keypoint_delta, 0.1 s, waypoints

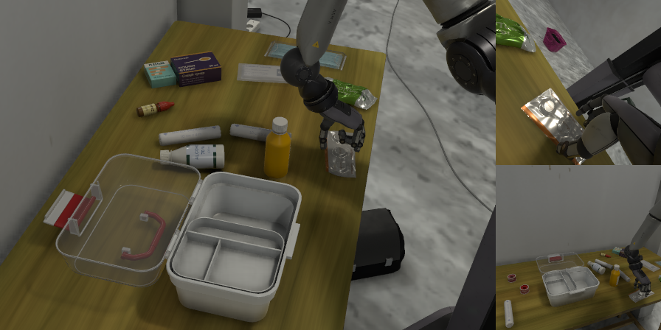R 214 776 989, -1 100 0, 100 1 -7, 35, tips 12 7 105, 13 71 106, 5 37 62, -8 34 55. Camera 801, 3 64 76, 100 -4 0

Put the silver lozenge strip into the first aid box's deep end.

R500506500500499499500499500t500500500i500500500m500500499r500500500
